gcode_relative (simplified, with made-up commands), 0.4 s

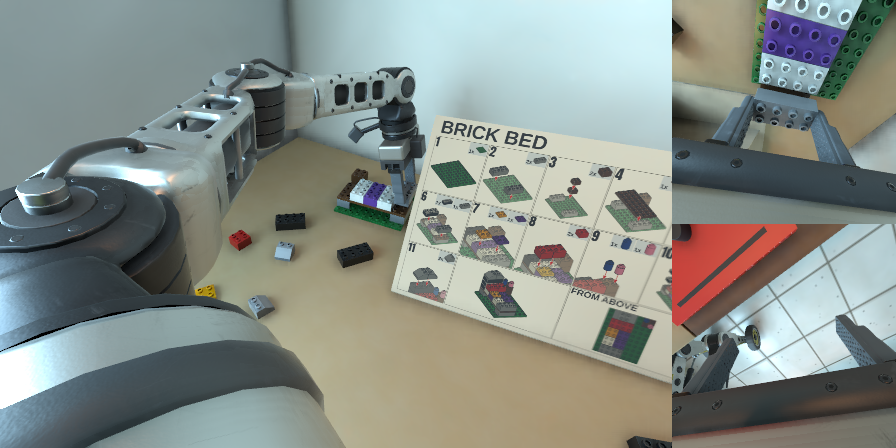R 378 -530 184, 0 0 -100, 0 -100 0, 110. L 543 452 76, 12 -21 -97, 88 48 0, 62. Base. Head 54 40. Camera 89 69 469, 44 62 -65, 81 -58 0

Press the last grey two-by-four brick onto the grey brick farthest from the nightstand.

T2 G91 G1 X-1.3 Y2.2 Z-14.9 A-0.3 B-0.1 C0.0 S52.4
